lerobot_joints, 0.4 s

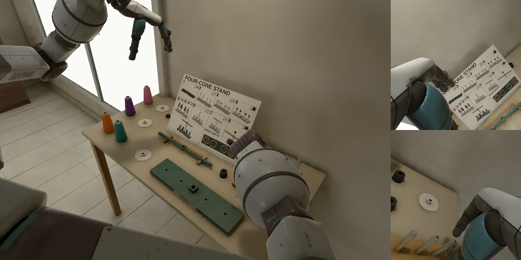R joints 82 43 -87 98 25 -72 75, 777 -212 113, 7 -16 -98, 98 -17 9, 8, tips 22 38 153, 24 78 154, 9 54 92. L joints 67 51 -22 129 56 -109 45, 599 272 481, 0 0 -100, -100 0 0, 119, tips 21 14 152, 30 -130 154, 6 -130 154. Torso joints 518. Base. Camera 204 -492 789, 49 62 -61, 79 -61 1
{"right_j1.pos": 81.6, "right_j2.pos": 43.5, "right_j3.pos": -87.1, "right_j4.pos": 97.8, "right_j5.pos": 24.9, "right_j6.pos": -71.6, "right_j7.pos": 75.4, "right_grip.pos": 7, "right_thumb_x.pos": 21.9, "right_thumb_y.pos": 37.6, "right_thumb_z.pos": 152.6, "right_index_x.pos": 23.7, "right_index_y.pos": 77.5, "right_index_z.pos": 153.6, "right_middle_x.pos": 8.6, "right_middle_y.pos": 54.1, "right_middle_z.pos": 92.1, "left_j1.pos": 67.2, "left_j2.pos": 50.8, "left_j3.pos": -22.3, "left_j4.pos": 128.8, "left_j5.pos": 55.9, "left_j6.pos": -109.1, "left_j7.pos": 45.4, "left_grip.pos": 100, "left_thumb_x.pos": 21.4, "left_thumb_y.pos": 13.5, "left_thumb_z.pos": 151.9, "left_index_x.pos": 29.9, "left_index_y.pos": -129.6, "left_index_z.pos": 153.6, "left_middle_x.pos": 5.8, "left_middle_y.pos": -130.1, "left_middle_z.pos": 154.5, "t1.pos": 518.2, "forward.pos": 0.0, "left.pos": 0.0, "turn_left.pos": 0.0}

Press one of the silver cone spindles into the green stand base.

{"right_j1.pos": 80.8, "right_j2.pos": 43.0, "right_j3.pos": -88.1, "right_j4.pos": 96.7, "right_j5.pos": 23.8, "right_j6.pos": -70.3, "right_j7.pos": 76.5, "right_grip.pos": 9, "right_thumb_x.pos": 20.9, "right_thumb_y.pos": 36.4, "right_thumb_z.pos": 153.1, "right_index_x.pos": 22.8, "right_index_y.pos": 79.9, "right_index_z.pos": 154.6, "right_middle_x.pos": 8.7, "right_middle_y.pos": 54.2, "right_middle_z.pos": 93.2, "left_j1.pos": 67.1, "left_j2.pos": 50.8, "left_j3.pos": -22.4, "left_j4.pos": 128.8, "left_j5.pos": 55.9, "left_j6.pos": -108.9, "left_j7.pos": 45.4, "left_grip.pos": 100, "left_thumb_x.pos": 21.4, "left_thumb_y.pos": 13.5, "left_thumb_z.pos": 151.9, "left_index_x.pos": 29.9, "left_index_y.pos": -129.6, "left_index_z.pos": 153.6, "left_middle_x.pos": 5.8, "left_middle_y.pos": -130.1, "left_middle_z.pos": 154.5, "t1.pos": 518.9, "forward.pos": 0.2, "left.pos": -0.2, "turn_left.pos": 0.0}
